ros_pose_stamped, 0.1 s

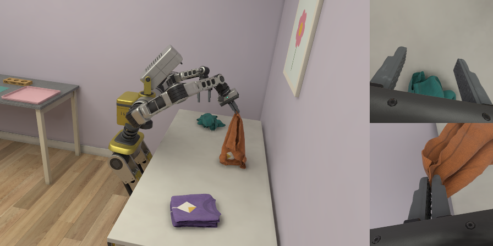R 572 -38 1133, 62 6 -78, -79 2 -62, 4. L 351 343 1031, 15 -40 -90, -95 21 -25, 66. Base. Camera 514 -1608 1735, -13 90 -41, 98 18 8
right_pose: {position: {x: 0.5725, y: -0.0380, z: 1.1335}, orientation: {x: -0.670, y: 0.666, z: -0.208, w: 0.254}}
right_gripper: {position: 0.0037}
left_pose: {position: {x: 0.3506, y: 0.3427, z: 1.0309}, orientation: {x: 0.591, y: -0.776, z: 0.209, w: 0.065}}
left_gripper: {position: 0.0657}
base: {forward: 0.0000, left: 0.0000, turn_left: 0.000}

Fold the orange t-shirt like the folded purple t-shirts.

right_pose: {position: {x: 0.5488, y: -0.0410, z: 1.0977}, orientation: {x: -0.673, y: 0.680, z: -0.187, w: 0.221}}
right_gripper: {position: 0.0000}
left_pose: {position: {x: 0.3507, y: 0.3427, z: 1.0307}, orientation: {x: 0.592, y: -0.776, z: 0.209, w: 0.065}}
